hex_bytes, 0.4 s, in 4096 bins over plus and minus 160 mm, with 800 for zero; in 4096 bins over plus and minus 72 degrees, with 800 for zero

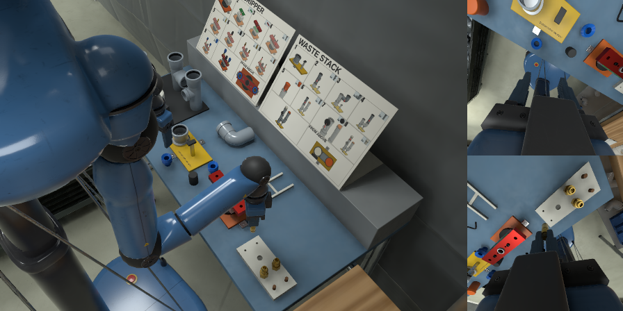R 53 1047 638, 0 100 -1, 7 -1 -100, 10. L -234 1002 910, 0 100 0, 81 0 -59, 57. Base. Camera 1204, 0 77 64, 100 0 0

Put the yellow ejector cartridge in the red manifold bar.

69C481774800800800FF080080080080080080065F800800800
